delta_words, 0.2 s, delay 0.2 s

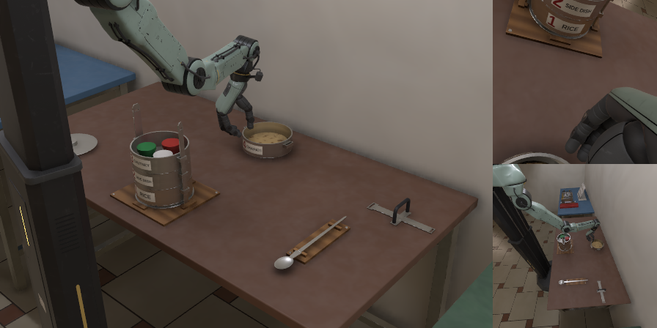R -29 912 1855, 39 91 11, -88 41 -26, 26, tips 20 34 148, 27 78 150, 5 79 150, -16 80 146. Base. Camera 999, -1 49 87, 100 2 0

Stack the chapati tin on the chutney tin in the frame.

R left 1 down 33 tipaway 0t500500500i500500500m500500500r500500500
